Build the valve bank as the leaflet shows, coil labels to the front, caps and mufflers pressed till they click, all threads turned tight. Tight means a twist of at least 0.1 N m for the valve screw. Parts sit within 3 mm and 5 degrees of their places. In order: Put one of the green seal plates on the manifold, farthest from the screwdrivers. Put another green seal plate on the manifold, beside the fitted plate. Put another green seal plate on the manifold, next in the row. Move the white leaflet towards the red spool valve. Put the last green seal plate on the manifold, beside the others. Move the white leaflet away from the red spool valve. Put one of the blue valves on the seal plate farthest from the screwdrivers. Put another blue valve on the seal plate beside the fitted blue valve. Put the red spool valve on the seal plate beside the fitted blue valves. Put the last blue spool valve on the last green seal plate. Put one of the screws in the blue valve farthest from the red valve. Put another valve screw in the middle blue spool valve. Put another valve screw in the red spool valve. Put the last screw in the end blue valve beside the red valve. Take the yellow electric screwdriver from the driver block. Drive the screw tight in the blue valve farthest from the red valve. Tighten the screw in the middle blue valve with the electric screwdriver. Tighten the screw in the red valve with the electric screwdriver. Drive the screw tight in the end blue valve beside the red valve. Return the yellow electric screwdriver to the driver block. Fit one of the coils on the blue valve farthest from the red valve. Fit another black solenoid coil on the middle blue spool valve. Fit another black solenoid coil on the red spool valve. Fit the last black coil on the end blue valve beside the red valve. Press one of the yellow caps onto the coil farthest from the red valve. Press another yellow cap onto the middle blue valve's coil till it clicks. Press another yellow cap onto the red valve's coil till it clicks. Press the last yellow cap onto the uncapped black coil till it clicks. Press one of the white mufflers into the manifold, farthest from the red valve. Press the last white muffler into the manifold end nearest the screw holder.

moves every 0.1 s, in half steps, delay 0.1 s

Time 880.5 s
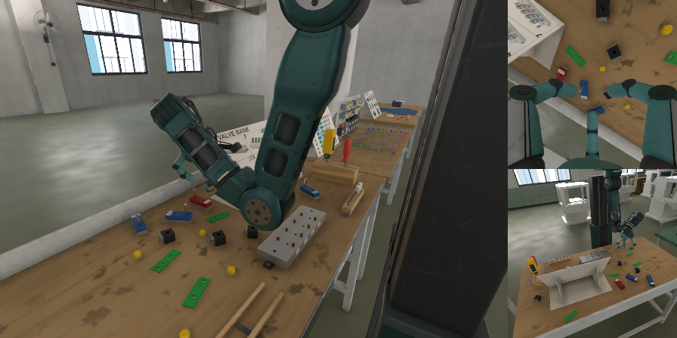C522 R462574413495597525446519418050t500467638i529517638m471517638e505558361

R429578440474488496500
R437590447474494494500
R447600459478496493500
R462604468484498493500
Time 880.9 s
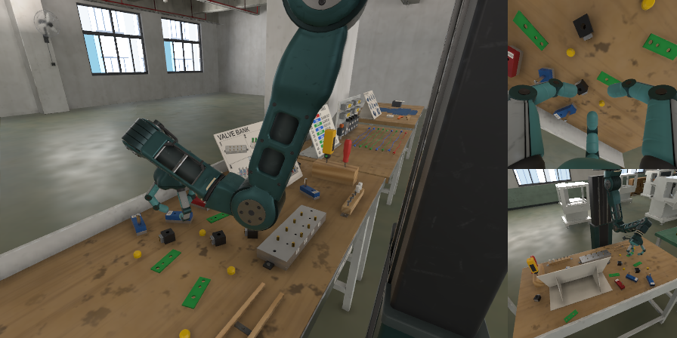C522 R448591400497600508455506411050t500467638i529517638m471517638e500557361

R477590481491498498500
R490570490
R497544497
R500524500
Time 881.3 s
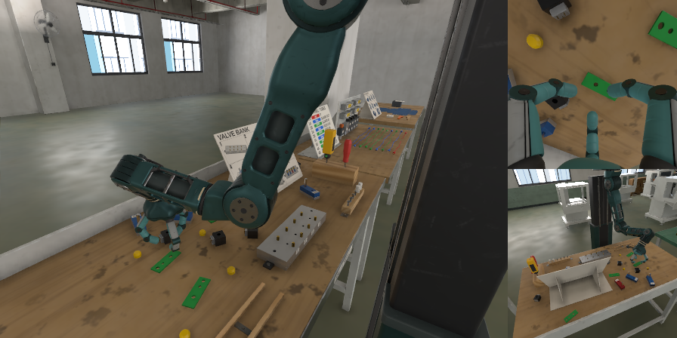C522 R442610395501600500457501410050t500467638i529517638m471517638e498556361

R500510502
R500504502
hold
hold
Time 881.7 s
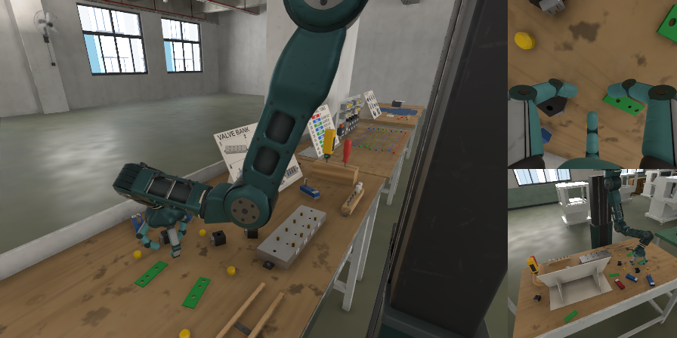C522 R442614395500600500457500410050t500467638i529517638m471517638e498556360

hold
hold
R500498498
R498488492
